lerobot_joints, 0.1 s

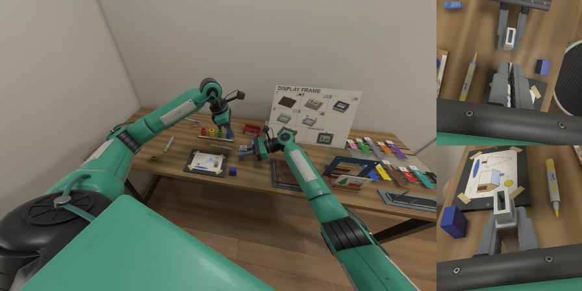R joints 52 -2 -46 56 96 -79 104, 618 176 56, -35 83 -43, 92 39 -1, 18. L joints 58 47 -44 107 -98 91 -19, 598 221 178, 16 -39 -90, -92 -38 0, 5. Torso joints 593. Base. Head 28 44. Camera 128 41 588, 63 34 -70, 47 -88 0
{"right_j1.pos": 51.6, "right_j2.pos": -2.2, "right_j3.pos": -45.7, "right_j4.pos": 56.5, "right_j5.pos": 95.8, "right_j6.pos": -79.2, "right_j7.pos": 103.8, "right_grip.pos": 16, "left_j1.pos": 57.6, "left_j2.pos": 47.3, "left_j3.pos": -43.7, "left_j4.pos": 106.8, "left_j5.pos": -97.7, "left_j6.pos": 91.4, "left_j7.pos": -18.6, "left_grip.pos": 4, "t1.pos": 593.4, "forward.pos": 0.0, "left.pos": 0.0, "turn_left.pos": 0.0, "pan.pos": 28.1, "tilt.pos": 43.9}

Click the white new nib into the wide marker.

{"right_j1.pos": 51.6, "right_j2.pos": -2.2, "right_j3.pos": -45.8, "right_j4.pos": 56.6, "right_j5.pos": 95.8, "right_j6.pos": -79.2, "right_j7.pos": 103.9, "right_grip.pos": 0, "left_j1.pos": 58.6, "left_j2.pos": 42.4, "left_j3.pos": -46.3, "left_j4.pos": 104.6, "left_j5.pos": -101.2, "left_j6.pos": 90.4, "left_j7.pos": -16.8, "left_grip.pos": 0, "t1.pos": 593.4, "forward.pos": 0.0, "left.pos": 0.0, "turn_left.pos": 0.0, "pan.pos": 28.0, "tilt.pos": 43.9}
